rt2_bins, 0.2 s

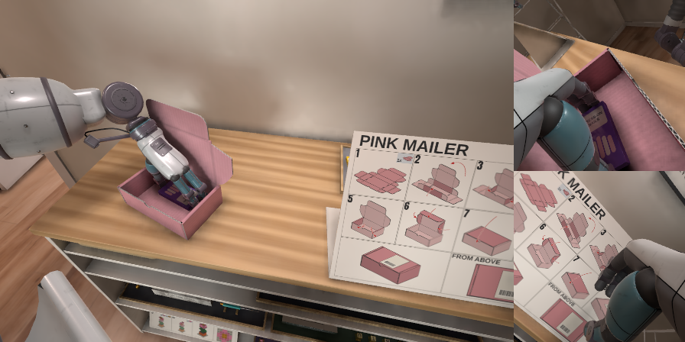R 607 -180 207, 22 -9 -97, 81 57 13, 51, tips 21 22 153, 30 94 154, 6 94 155. L 443 498 23, 8 2 -100, -12 99 1, 105, tips 21 3 153, 30 -122 154, 5 -122 154. Base. Head 38 42. Camera 210 52 512, 59 46 -67, 61 -79 0

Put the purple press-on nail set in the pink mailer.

0 128 128 128 128 128 128 144 128 128 128 128 128 128 128 128 128 128 128 128 128 128 128 28 128 131 128 128 126 128 128 126 128 128 128 128 128 128
